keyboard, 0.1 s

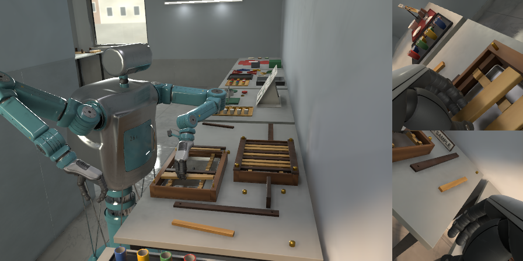R -352 547 959, 1 100 0, 99 -1 -13, 25, tips 15 27 124, 24 67 125, 6 67 125. L -73 617 1240, 8 100 1, 20 -2 98, 17, tips 15 -31 124, 24 -64 125, 7 -64 125. Base. Camera 686, -1 33 95, 100 4 0

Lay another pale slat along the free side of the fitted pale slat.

L> a2 f1 w1 x15
